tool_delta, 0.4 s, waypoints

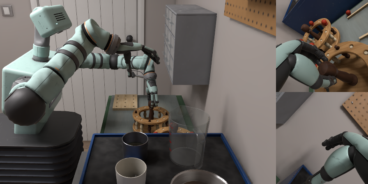R 17 266 835, 42 90 8, 89 -43 17, 81, tips 13 -10 103, 18 89 104, 3 90 105. L 66 552 1161, 0 100 0, -35 0 94, 32, tips 14 -15 105, 21 -59 105, 5 -61 105. Base. Camera 710, 0 39 92, 100 0 0

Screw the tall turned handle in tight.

R500500500500500500500t500500500i500500500m500500500 L502501500500500398504t500501499i499496500m501497500 B500500500
